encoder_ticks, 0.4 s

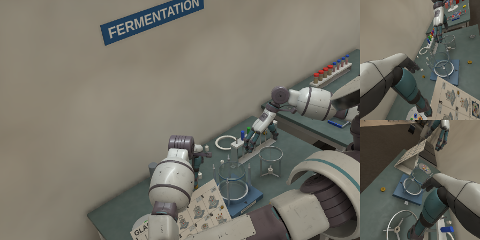R joints 53 48 -39 104 86 -77 -43, 627 -204 229, 1 -1 -100, 17 98 0, 119, tips 21 -19 148, 30 136 150, 6 137 150. L joints 68 62 -53 119 76 -65 2, 609 211 328, 1 1 -100, -67 74 0, 119, tips 21 14 152, 30 -130 154, 6 -130 154. Torso joints 543. Base. Camera -360 892 1378, 70 -46 -55, -61 -79 -12
2646,2599,1606,3227,3024,1172,1559,119,21,-19,148,30,136,150,6,137,150,2817,2755,1442,3398,2918,1313,2073,119,21,14,152,30,-130,154,6,-130,154,543,0,0,2048

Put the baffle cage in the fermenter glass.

2599,2638,1629,3187,3055,1191,1470,119,21,-22,147,30,137,149,6,138,150,2817,2755,1442,3398,2918,1313,2073,119,21,14,152,30,-130,154,6,-130,154,542,0,0,2048
